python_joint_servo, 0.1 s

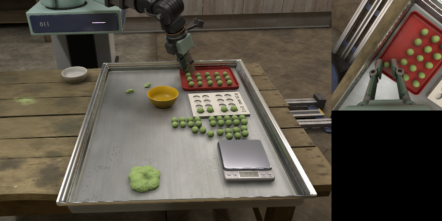R joints -47 83 40 34 21 -80 -84, 365 451 30, -21 29 -93, 80 60 0, 22. Torso joints 253. Camera 1375 340 494, -85 3 -53, 4 100 -2
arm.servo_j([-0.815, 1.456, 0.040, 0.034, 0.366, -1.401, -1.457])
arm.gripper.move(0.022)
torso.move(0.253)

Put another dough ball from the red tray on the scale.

arm.gripper.move(0.013)
